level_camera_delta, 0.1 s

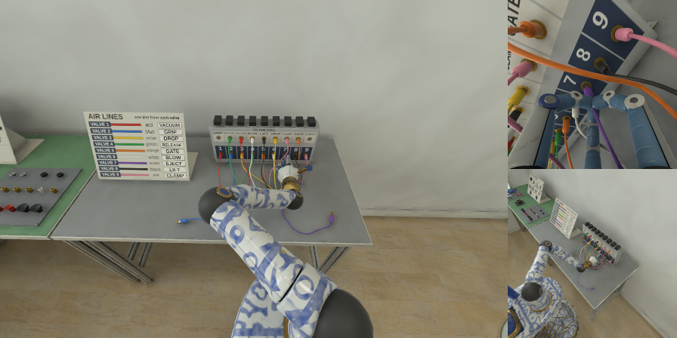R 147 681 663, 2 21 98, -1 98 -21, 0, tips 0 -6 133, 5 4 133, -7 5 132. Base. Head 0 48. Camera 1593, 0 74 67, 100 0 0

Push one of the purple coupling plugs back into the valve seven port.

R500500509500500500529t500524477i473484466m528482466 B500500500
